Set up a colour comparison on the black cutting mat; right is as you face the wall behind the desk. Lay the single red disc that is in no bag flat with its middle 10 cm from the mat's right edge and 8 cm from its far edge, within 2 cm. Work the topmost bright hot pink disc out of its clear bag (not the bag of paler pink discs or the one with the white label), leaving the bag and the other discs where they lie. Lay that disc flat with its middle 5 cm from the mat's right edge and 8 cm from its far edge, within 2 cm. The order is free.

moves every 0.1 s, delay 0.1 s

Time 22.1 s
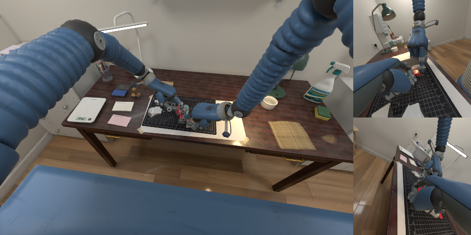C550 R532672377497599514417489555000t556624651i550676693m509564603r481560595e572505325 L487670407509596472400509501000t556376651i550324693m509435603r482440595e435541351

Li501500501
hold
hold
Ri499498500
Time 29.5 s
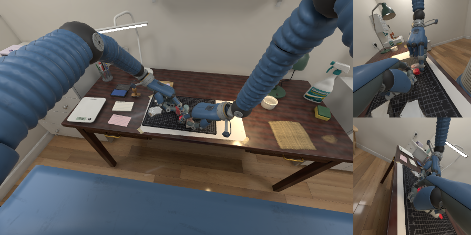C550 R532672377497599514417490555000t556624651i550676693m509564603r481560595e572505325 L485672407509596472400509501000t556376651i550324693m509435603r482440595e433542351

L500504499
R500498497i500498502 Li500501500
R500496495
R499494494
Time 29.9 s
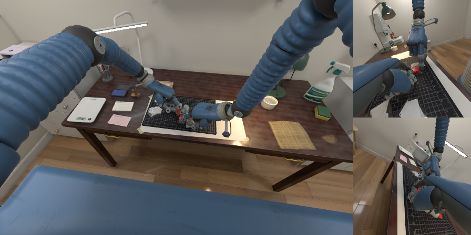C550 R532672377497599514417490555000t556624651i550676694m509564603r481560595e572505325 L485673407509596472400509501000t556376651i550324693m509435603r482440595e433544351

R499493494 Li500501501
R499491495
R499489497i500501499 Li500502501
R500488498
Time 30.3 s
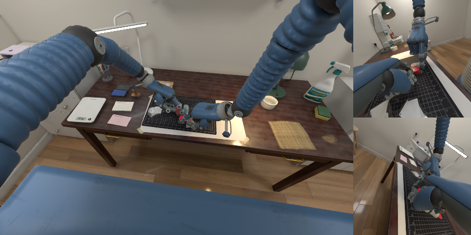C550 R531670376498599514417491555000t556624651i550674694m509564603r481560595e571503324 L485673407509596472400509501000t556376651i550325694m509435603r482440595e433544351

R500487499
R500487499
R500488500
R501490503
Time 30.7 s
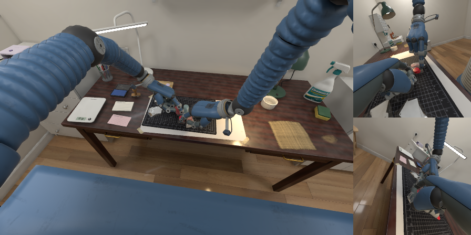C550 R531666376498599513417491555000t556624651i550675693m509564603r481560595e571500323 L485673407509596472400509501000t556376651i550325694m509435603r482440595e433544351

R501491506 Li500500499
hold
R501496503 Li500499500
L500498498
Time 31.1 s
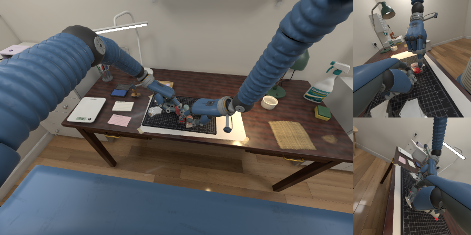C550 R532665378498599513417491555000t556624651i550675693m509564603r481560595e572498323 L485674407509596472400509501000t556376651i550324693m509435603r482440595e433544351

hold
hold
hold
hold
R500499498
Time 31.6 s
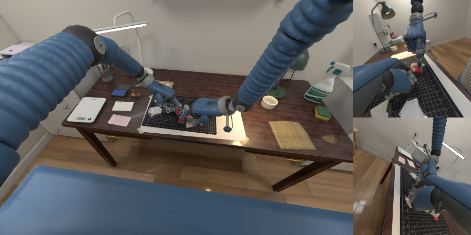C550 R532665378498599513417491555000t556624651i550675693m509564603r481560595e572498323 L485674407509596472400509501000t556376651i550324693m509435603r482440595e433544351

R500499497
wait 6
R500500499
R500502500
R500504501
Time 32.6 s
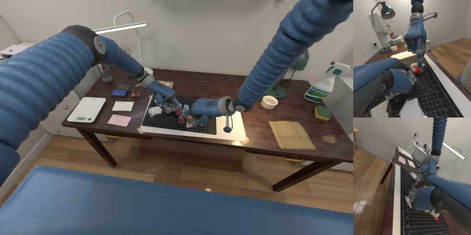C550 R532665378498599513417491555000t556624651i550675693m509564603r481560595e572499323 L485674407509596472400509501000t556376651i550324693m509435603r482440595e433544351

R501505501
R501504501
R501503501
L501498499
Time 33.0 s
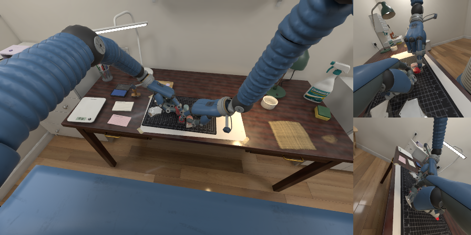C550 R532667378498599513417491555000t556624651i550675693m509564603r481560595e572500323 L485674407509596472400509501000t556376651i550324693m509435603r482440595e433544351

R500501500 L501497499
R501501500 L501496500
R501501501 L501495500
R501500502 L501494501
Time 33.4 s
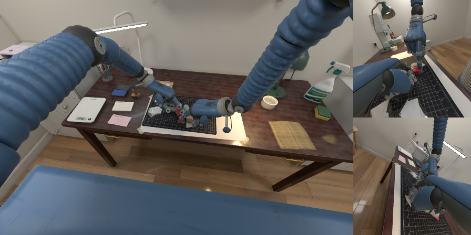C550 R532667379498599513417491555000t556624651i550675693m509564603r481560595e573501324 L485673407508596472400509501000t556376651i550324693m509435603r482440595e434544351

R501500502i500501500 L501494501
R501500502 L501494501
R501500502 L500494501
L500494499
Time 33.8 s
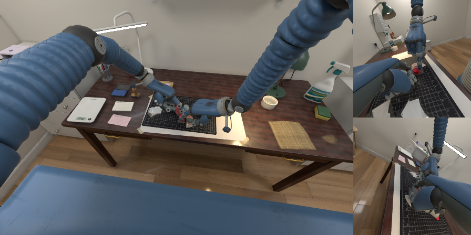C550 R532668380497599513417490555000t556624651i550677693m509564603r481560595e573502324 L485672408508596472400509501000t556376651i550324694m509435603r482440595e434544351

Ri500499500 L500494498
L500494496
L500494495i500500499
L500494494
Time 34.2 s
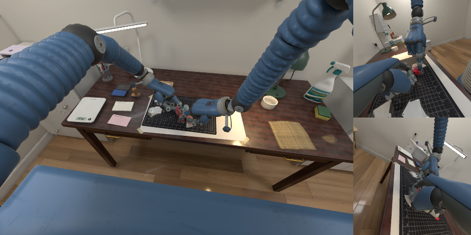C550 R532668380497599513417490555000t556624651i551676693m509564603r481560595e574502324 L485671408508596472400509500000t556376651i550324694m509435603r482440595e434542351

R500500498i499499500 L500494494
Li501500500
L500497496i502500500
R501500499i498498501
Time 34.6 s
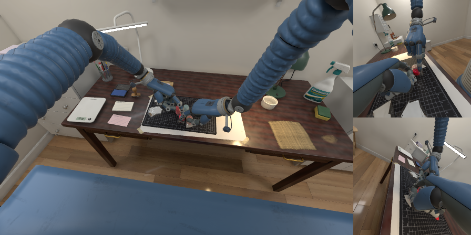C550 R532668380497599514417490554000t556624651i551676693m509564603r481560595e574502324 L485670407508596472400509500000t556376651i549324693m509435603r482440595e433540351

Li502501501
hold
hold
hold
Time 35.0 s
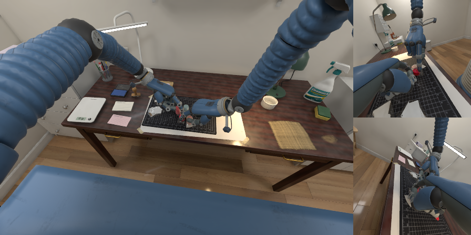C550 R532668380497599514417490554000t556624651i550676693m509564603r481560595e574502324 L485670407509596472400509500000t556376651i550324693m509435603r482440595e433540351

hold
hold
hold
hold
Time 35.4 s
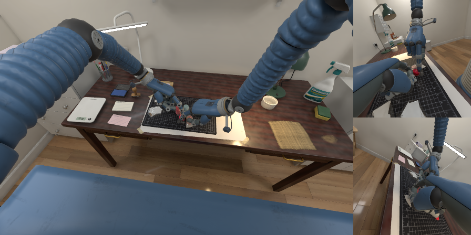C550 R532668380497599514417490554000t556624651i550676693m509564603r481560595e574502324 L485670407509596472400509500000t556376651i550324693m509435603r482440595e433540351

hold
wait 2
Ri498498501 Li501502501
L500498497
R500499498 L500497496
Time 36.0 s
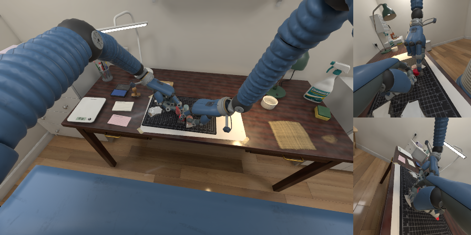C550 R532668380497599514417490554000t556624651i550676693m509564603r481560595e574502324 L485670407509596472400509500000t556376651i550324694m509435603r482440595e433540351

R500499497 L499497494
R500500496 L499497493
L499497493i501501500
R500500496i500499501 L500497493
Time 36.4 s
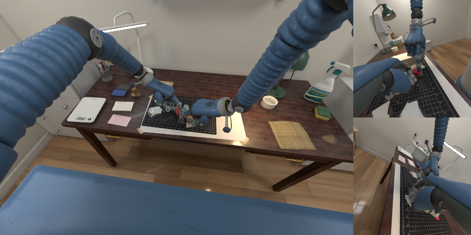C550 R532668380497599514417490554000t556624651i549675694m509564603r481560595e573502324 L484670406509596472400509500000t556376651i550325694m509435603r482440595e433539351

R500499496 L500497493
R500499496 L500497493i501501500
R500499496i499500500
Ri500501499 L500498495
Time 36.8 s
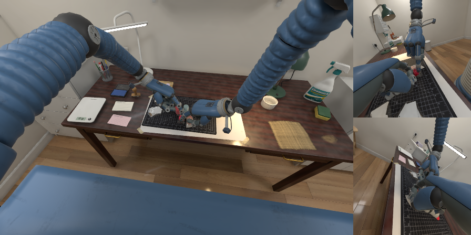C550 R532668379497599514417490555000t556624651i550675694m509564603r481560595e573502324 L484669404509596472400509500000t556376651i550325693m509435603r482440595e432537351

hold
hold
Ri499500500
hold
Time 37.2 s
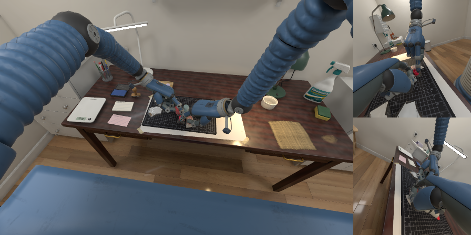C550 R532668379497599513417490555000t556624651i550676693m509564603r481560595e573502324 L484669404509596472400509500000t556376651i550325693m509435603r482440595e432537351

hold
L500497497
R500498498 L500497496
L499497495
R500498497 L499497495i501500500
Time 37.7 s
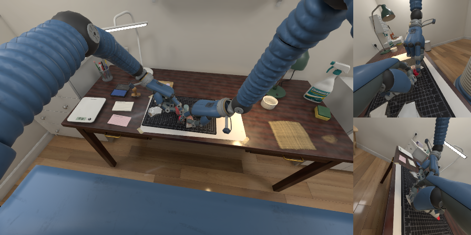C550 R532668379497599513417490555000t556624651i550676693m509564603r481560595e573502324 L484669403509596472400509500000t556376651i550325693m509435603r482440595e432536351

R500498497 L499496494i500500501
Li500500501
R500497499 L500498495i500501500
L500500496i501500499
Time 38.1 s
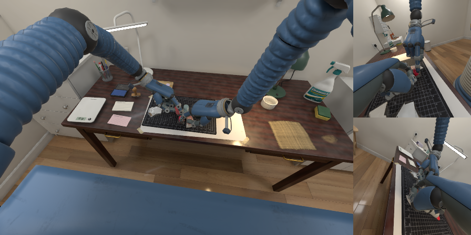C550 R531668378497599513417490555000t556624651i550676693m509564603r481560595e572502324 L484669402509596473400509500000t556376651i550324694m509435603r482440595e432534351

R500498501
R500498501 L500502497i501501500
R500498502 L500502497
R501498501i499499500 L500503497
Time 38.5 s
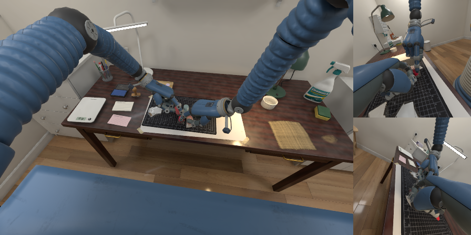C550 R531668379497599513417490554000t556624651i550676693m509564603r481560595e573501324 L484669402509596472400509500000t556376651i550323692m509435603r482440595e432535351

R501498501 L500503497i501502501
R501498501 L500502497
L500501497i501503502
hold
